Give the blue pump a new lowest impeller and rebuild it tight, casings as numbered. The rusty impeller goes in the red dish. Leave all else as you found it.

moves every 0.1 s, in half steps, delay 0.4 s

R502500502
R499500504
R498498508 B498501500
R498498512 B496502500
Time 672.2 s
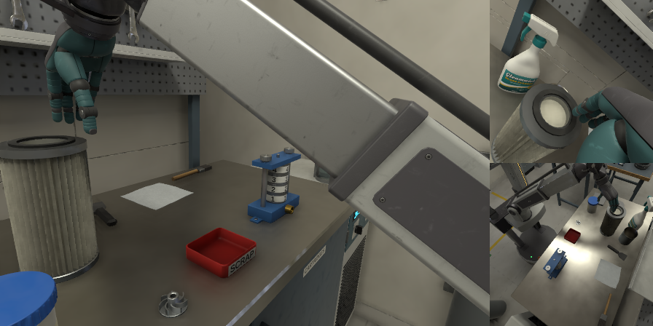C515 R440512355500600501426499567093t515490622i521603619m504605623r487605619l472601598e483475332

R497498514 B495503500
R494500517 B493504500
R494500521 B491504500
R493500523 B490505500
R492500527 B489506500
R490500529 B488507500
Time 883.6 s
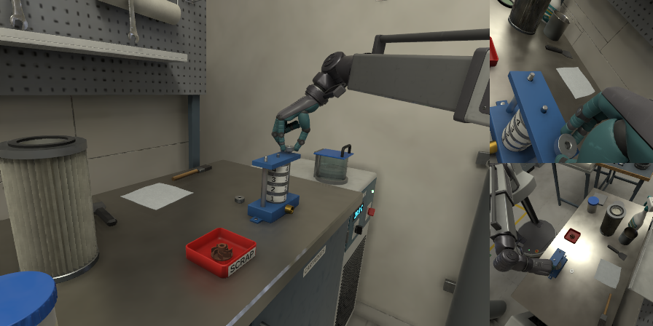C515 R534536437500600500400500505020t515530622i524565623m507564622r492528564l483531556e569487416

R496502499500614498500
R494502499502614498500
R494502501502612498500
R494500501500612498500
R495500503500614498500
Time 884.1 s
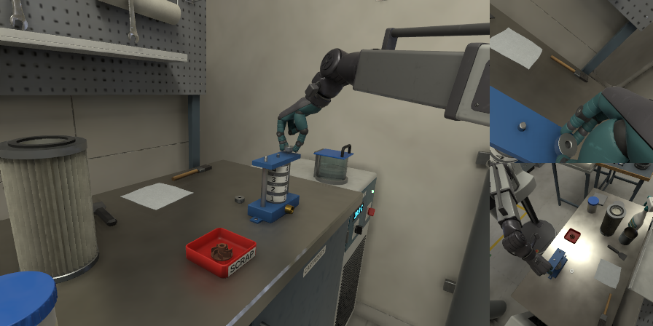C515 R534536437500600499446501584019t514530621i524565623m506564622r492528564l483531556e561488393

R495500503501614496500
R495500503501614496500
R495500503500614498500
R495500505500612498500
R495500505498604498500t505509498i499494499m500497500r500500499
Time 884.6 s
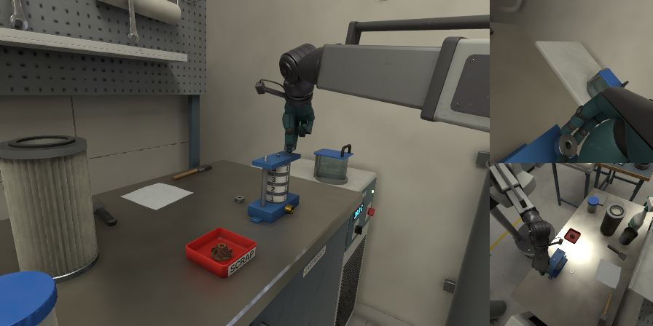C515 R534536436499600499544501590019t513530621i524565623m506564622r492528564l483531556e538488389

R497498504498566498500t502503500i500498500m500499500l501500500
R497500504498516498500t500499500i500501500m500500499r499500500l500500499
R497502504498458500500m500500499r499500500l500500501
R498502502498412500500t501499500i500501500r500500499l500500501
R500500500500392500500t501499500i500501500m500500499r501500500
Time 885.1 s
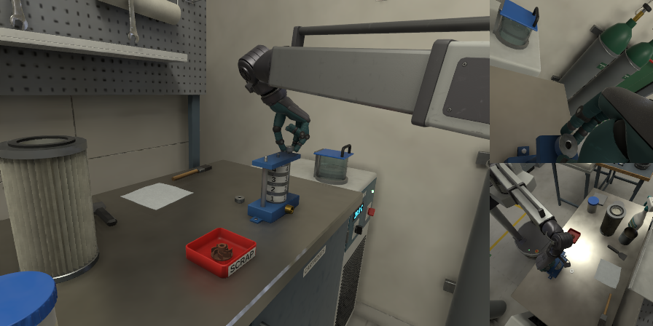C515 R534536437499600501598501522020t513530621i524566623m506565623r492528564l483531556e521487406

R500500500502390502500t500497500i500503500m500502500
R500500500502390502500t500494500i500505500m500507500r500500503l500500502
R500500498502390502500t501494500m501507500r500499505l500500508
R500500498502388502500t501496500i500503500m501504500r499502508l500500510
R500498500502388502500r499501506l500500505
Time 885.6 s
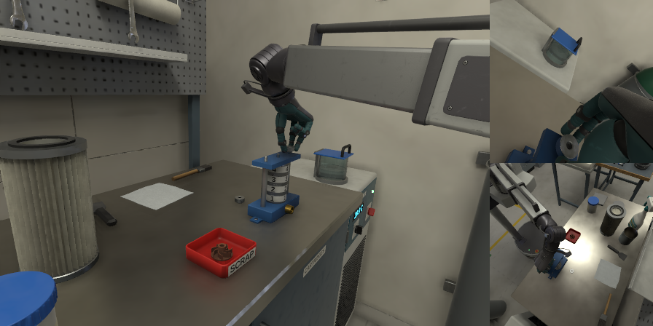C515 R534536437500600499559501581025t514527622i524568623m505567622r492528565l483531556e533488392

R502498500501390504500r500501504l500500505
R502498500499390504500t501502501i499497500r500502505l500502506
R502498502499388504500t501505501i499494500m500496501
R500498502499388504500i500494500m500493501
R500498502499388504500t500506500i500494500m500496500
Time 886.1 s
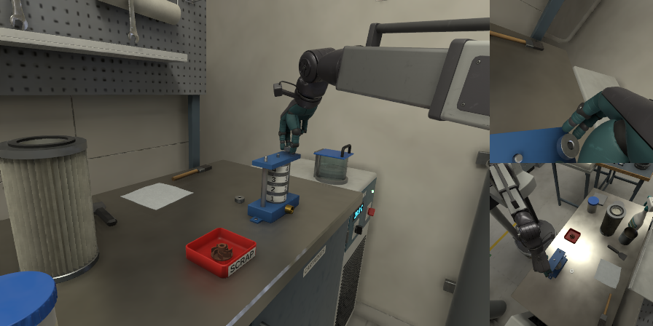C515 R534536436501600500462501592036t514522622i524572623m506573622r492529573l482531565e557488390

R500498502497396504500t500505500m500495500l500500501
R500498502498432502500t500504498m500498499
R500500502498480502500t501508497i499495499m500496499r500499496l501499498
R500500500498540500500t501511496i499493498m500495498l502499496
R498500500498586500500r500499496
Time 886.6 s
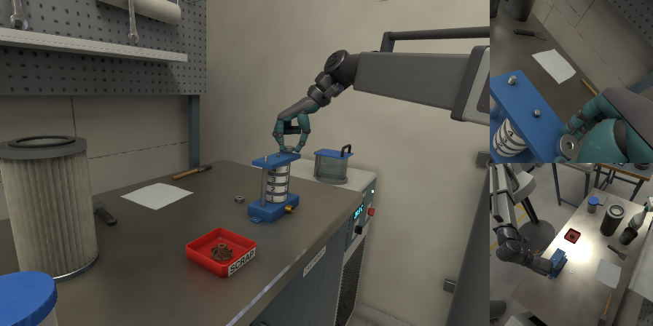C515 R534536436500600501402500517023t515528622i524566623m506567623r492531578l482533570e569488411

R498500498498608500500t500509498r500499496l502499496
R498500500498612500500t501509497r500499496l501499496
R498500500500614498500t502509497r500499496l501499496
R498500502500614498500t503509497r500499496l501499496
R498500502502614498500r500499496l501500496
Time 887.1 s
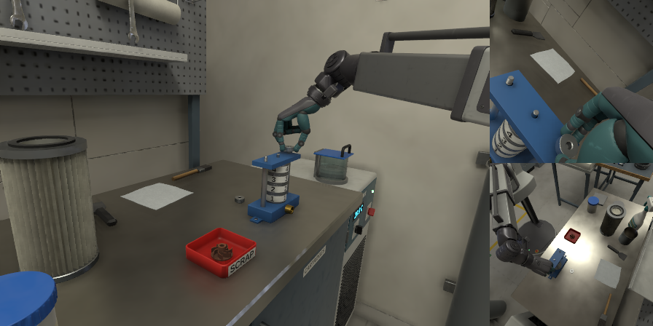C515 R534536436500600499416501555020t514530621i524565623m506566623r492530574l483531566e567488401

R498500502500614498500r500499496
R498500502500614498500r500499496
R497500504501614496500r500500496l500501498
R497500504499614496500
R497500504498612498500
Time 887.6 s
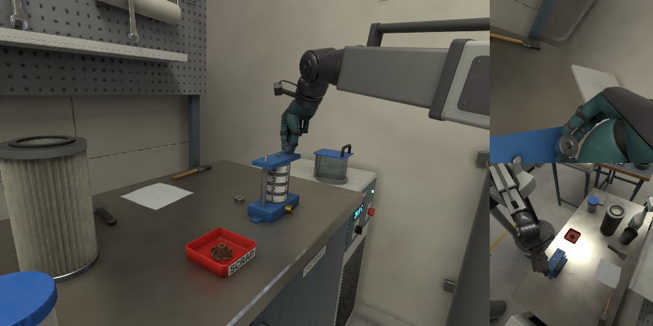C515 R534536436499600499504501600020t515530621i524565623m506566623r492529568l484530559e548488387

R497500504498612498500r500500497
R500498502499606496500t502507498i499495499m500497499r500500498
R498498502499566496500t501502500i500499500m500499500r500500499
R498498502498524498500t501500500i500501500m500501500r500500501
Rt501499500
